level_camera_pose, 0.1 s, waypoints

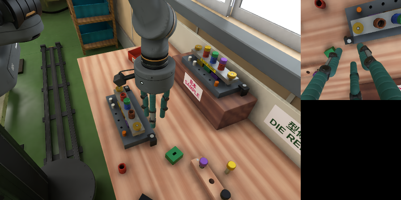R 14 447 377, 1 100 -1, -80 2 60, 42. Base. Camera 580, 1 70 71, 100 -1 0
R504612344501600499420502560042 B500500500

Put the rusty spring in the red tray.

R486612357500600499420500560042
